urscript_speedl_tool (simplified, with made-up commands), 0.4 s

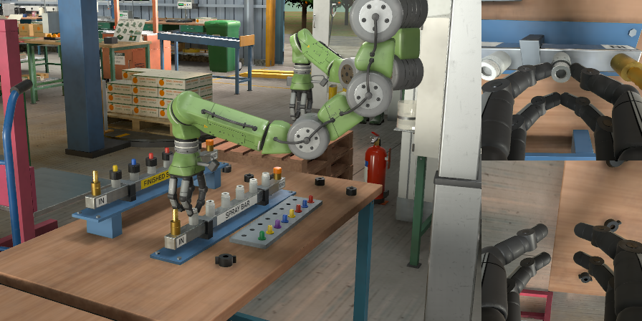R 210 429 2232, 0 100 0, -35 0 -94, 28, tips 18 -22 147, 18 21 147, -18 21 147, -18 -21 147. L -134 538 1567, -1 100 0, -50 0 -87, 15, tips 18 14 147, 18 -17 146, -18 -7 144, -18 5 144. Base. Camera 633, 0 26 97, 100 0 0

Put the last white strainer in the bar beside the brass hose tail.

right: speedl(in_tool([0.000, 0.000, 0.000, 0.00, 0.00, 0.00]), a=5)
right: rq_move(199)
right: set_thumb([0.000, 0.000, 0.000])
right: set_index([0.000, 0.000, 0.000])
right: set_middle([0.000, 0.000, 0.000])
right: set_ring([0.000, 0.000, 0.000])
left: speedl(in_tool([0.000, -0.001, -0.002, 0.00, 0.00, 0.00]), a=5)
left: rq_move(223)
left: set_thumb([0.000, 0.030, 0.010])
left: set_index([0.000, -0.043, 0.015])
left: set_middle([0.000, -0.024, 0.010])
left: set_ring([0.000, 0.025, 0.010])
set_base([0.000, 0.000, 0.000])
